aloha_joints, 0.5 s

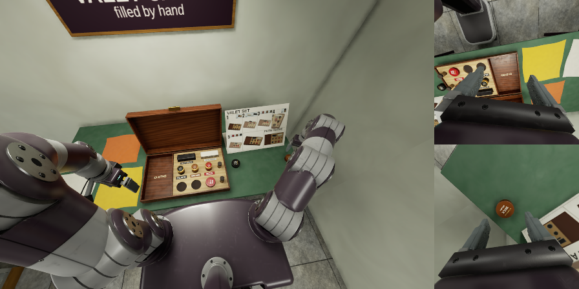R joints 45 59 20 56 0 44 -16, 421 -555 911, 0 0 -100, 50 87 0, 75. L joints 35 -12 21 131 0 39 -55, 250 319 1125, 1 1 -100, 34 94 1, 94. Torso joints 806. Base. Head -8 55. Camera 13 -12 1671, 57 -8 -82, -14 -99 0
[0.609, -0.202, 0.375, 2.278, 0.000, 0.681, -0.959, 1.00, 0.792, 1.038, 0.349, 0.983, 0.003, 0.770, -0.275, 0.80, 0.806, 0.000, 0.000, 0.000, -0.140, 0.960]

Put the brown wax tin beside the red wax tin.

[0.608, -0.202, 0.375, 2.279, -0.002, 0.681, -0.956, 1.00, 0.797, 1.164, 0.335, 0.897, -0.002, 0.737, -0.277, 0.80, 0.806, 0.000, 0.000, 0.000, -0.140, 0.960]
